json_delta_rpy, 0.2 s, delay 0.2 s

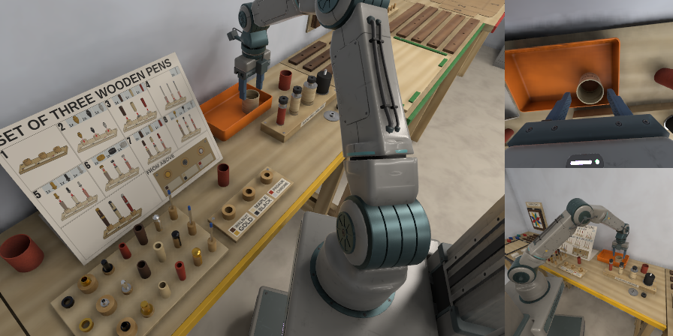R 391 -518 941, 0 -1 -100, -45 -89 1, 69. Base. Camera 217 312 1495, 12 -67 -73, -97 -23 5

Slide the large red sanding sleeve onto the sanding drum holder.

{"arm": {"position": {"x": -0.2, "y": 49.9, "z": 21.4}, "rotation": {"roll": -0.5, "pitch": -0.5, "yaw": -5.6}}}
